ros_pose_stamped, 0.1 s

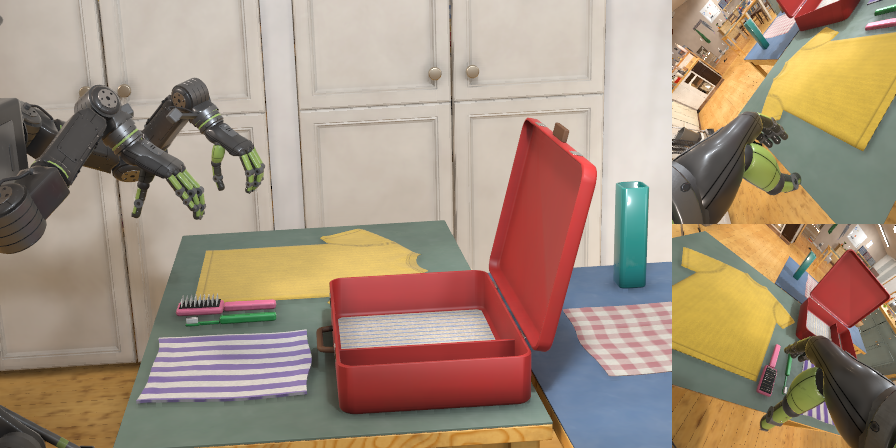R 468 -149 180, 0 0 -100, 100 0 0, 96, tips 15 -12 123, 21 106 124, 4 106 125, -13 107 122, -28 104 102. L 511 261 123, 0 0 -100, -95 32 0, 56, tips 15 -12 124, 21 -82 126, 4 -83 125, -12 -83 122, -27 -84 110. Base. Camera 974 -1958 672, -11 96 -28, 99 10 -5
right_pose: {position: {x: 0.4684, y: -0.1489, z: 0.1799}, orientation: {x: -0.707, y: -0.707, z: 0.001, w: 0.000}}
right_gripper: {position: 0.0960}
right_thumb: {thumb_x: 0.0149, thumb_y: -0.0119, thumb_z: 0.1231}
right_index: {index_x: 0.0211, index_y: 0.1056, index_z: 0.1242}
right_middle: {middle_x: 0.0039, middle_y: 0.1062, middle_z: 0.1253}
right_ring: {ring_x: -0.0126, ring_y: 0.1067, ring_z: 0.1216}
right_little: {little_x: -0.0282, little_y: 0.1043, little_z: 0.1022}
left_pose: {position: {x: 0.5109, y: 0.2607, z: 0.1232}, orientation: {x: -0.585, y: 0.811, z: 0.001, w: 0.001}}
left_gripper: {position: 0.0558}
left_thumb: {thumb_x: 0.0152, thumb_y: -0.0116, thumb_z: 0.1244}
left_index: {index_x: 0.0210, index_y: -0.0818, index_z: 0.1256}
left_middle: {middle_x: 0.0041, middle_y: -0.0830, middle_z: 0.1254}
left_ring: {ring_x: -0.0125, ring_y: -0.0834, ring_z: 0.1216}
left_little: {little_x: -0.0272, little_y: -0.0842, little_z: 0.1095}
base: {forward: 0.0000, left: 0.0000, turn_left: 0.000}

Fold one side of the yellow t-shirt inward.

left_pose: {position: {x: 0.5261, y: 0.2528, z: 0.1219}, orientation: {x: -0.527, y: 0.850, z: 0.001, w: 0.001}}
left_gripper: {position: 0.0486}
left_thumb: {thumb_x: 0.0152, thumb_y: -0.0106, thumb_z: 0.1244}
left_index: {index_x: 0.0210, index_y: -0.0808, index_z: 0.1256}
left_middle: {middle_x: 0.0041, middle_y: -0.0820, middle_z: 0.1254}
left_ring: {ring_x: -0.0125, ring_y: -0.0774, ring_z: 0.1216}
left_little: {little_x: -0.0272, little_y: -0.0792, little_z: 0.1095}
